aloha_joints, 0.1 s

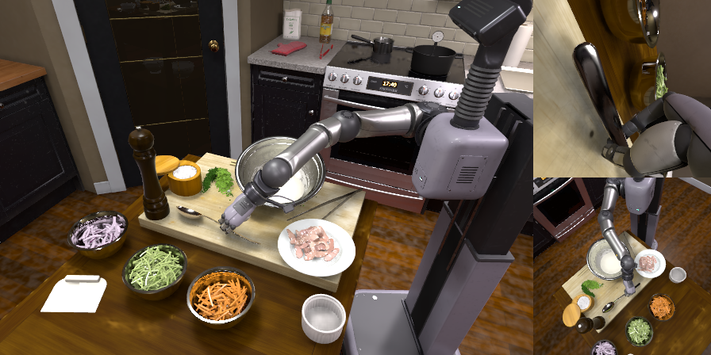R joints 94 -10 81 45 -112 -49 2, 658 168 963, 41 -29 -86, 58 81 1, 0, tips 13 33 104, 14 44 104, 5 38 54, -8 35 49. Torso joints 751. Camera 555 830 1613, 1 -81 -59, -100 -2 1
[1.639, -0.167, 1.411, 0.781, -1.954, -0.847, 0.037, 0.00, 0.013, 0.033, 0.104, 0.014, 0.044, 0.104, 0.005, 0.038, 0.054, -0.008, 0.035, 0.049, 0.751]

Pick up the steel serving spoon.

[1.665, -0.219, 1.369, 0.808, -2.010, -0.924, 0.231, 0.00, 0.013, 0.034, 0.104, 0.014, 0.043, 0.104, 0.005, 0.037, 0.056, -0.008, 0.035, 0.049, 0.751]
